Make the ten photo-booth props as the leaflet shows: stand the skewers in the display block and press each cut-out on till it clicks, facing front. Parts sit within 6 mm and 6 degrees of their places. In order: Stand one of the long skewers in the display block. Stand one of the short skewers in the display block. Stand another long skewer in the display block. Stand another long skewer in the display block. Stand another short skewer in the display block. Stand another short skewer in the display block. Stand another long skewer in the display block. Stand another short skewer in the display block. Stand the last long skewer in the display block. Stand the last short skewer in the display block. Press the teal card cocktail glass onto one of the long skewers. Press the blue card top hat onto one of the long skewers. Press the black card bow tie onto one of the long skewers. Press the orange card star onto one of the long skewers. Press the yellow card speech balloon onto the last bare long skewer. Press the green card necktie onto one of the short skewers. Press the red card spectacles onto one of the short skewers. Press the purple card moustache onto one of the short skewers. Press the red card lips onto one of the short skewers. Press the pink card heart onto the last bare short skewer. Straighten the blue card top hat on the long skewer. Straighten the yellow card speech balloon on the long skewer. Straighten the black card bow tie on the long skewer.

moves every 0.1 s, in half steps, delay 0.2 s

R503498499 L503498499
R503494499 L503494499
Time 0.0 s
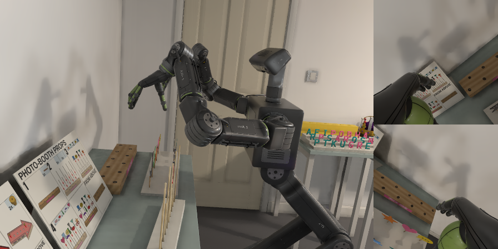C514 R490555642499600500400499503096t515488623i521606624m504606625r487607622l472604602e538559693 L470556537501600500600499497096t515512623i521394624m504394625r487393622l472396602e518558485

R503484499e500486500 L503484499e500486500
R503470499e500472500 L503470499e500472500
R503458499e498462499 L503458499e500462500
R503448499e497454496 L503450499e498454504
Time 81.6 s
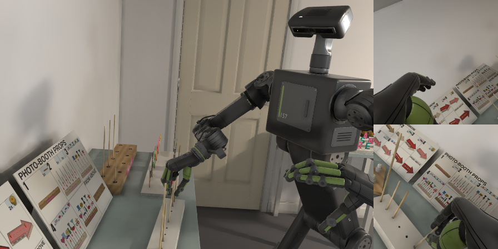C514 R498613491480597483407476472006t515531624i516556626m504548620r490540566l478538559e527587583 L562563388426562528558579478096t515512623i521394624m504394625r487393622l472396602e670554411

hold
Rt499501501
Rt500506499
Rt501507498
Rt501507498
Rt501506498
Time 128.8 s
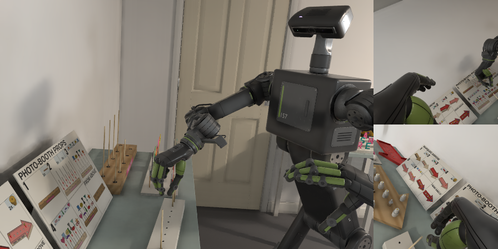C514 R493597457486597479417477449007t515530625i516556626m505548619r490540566l478538559e517568557 L562563388426562528558579478096t515512623i521394624m504394625r487393622l472396602e670554411

hold
hold
R499512497
R498528495
R499538493
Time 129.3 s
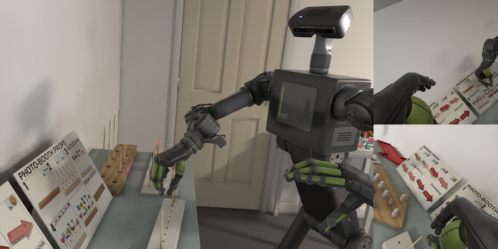C514 R493597457486597479417477449007t515530625i516556626m505548619r490540566l478538559e517568557 L562563388426562528558579478096t515512623i521394624m504394625r487393622l472396602e670554411

R501542494
R501536498
R501530503
R503526504
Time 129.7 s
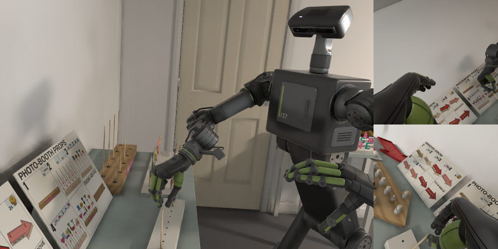C514 R492606455486597479417477449007t515530625i516556626m505548619r490540566l478538559e519572556 L562563388426562528558579478096t515512623i521394624m504394625r487393622l472396602e670554411

R505524503
R508520502
R508516502
hold
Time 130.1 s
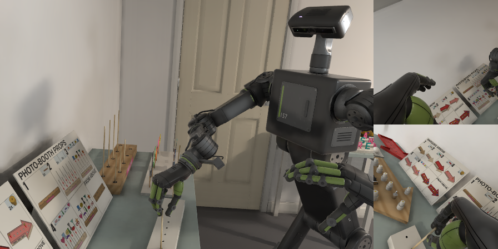C514 R493611455486597479417477449007t515530625i516556626m505548619r490540566l478538559e521575556 L562563388426562528558579478096t515512623i521394624m504394625r487393622l472396602e670554411

R501502503
R501498503
hold
Rt499501501
Rt500506499
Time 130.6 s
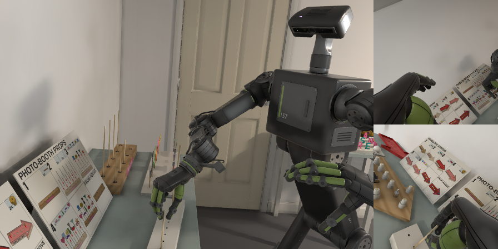C514 R494614455486597479417477449007t515530625i516556626m505548619r490540566l478538559e522576556 L562563388426562528558579478096t515512623i521394624m504394625r487393622l472396602e670554411

Rt500507498
Rt501507498
Rt501506498
hold
Rt501504499
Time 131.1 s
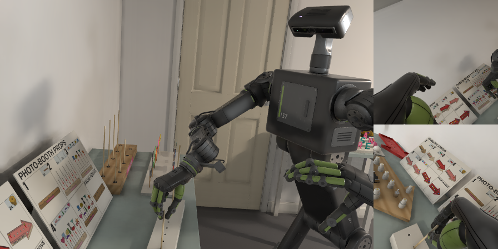C514 R494614455486597479417477449001t515536623i516556626m505548619r490540566l478538559e522576556 L562563388426562528558579478096t515512623i521394624m504394625r487393622l472396602e670554411

Rt500503500
hold
hold
hold
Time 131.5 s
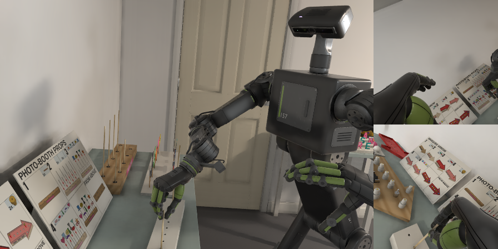C514 R494614455486597479417477449000t516539623i516557626m505548619r490540566l478538559e522576556 L562563388426562528558579478096t515512623i521394624m504394625r487393622l472396602e670554411

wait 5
Rt500498500i500499500m500500501
Rt501499499i500499500
Ri500499500m500501501
Rt501498500i500500499
Rt499497501i500501500m500502501
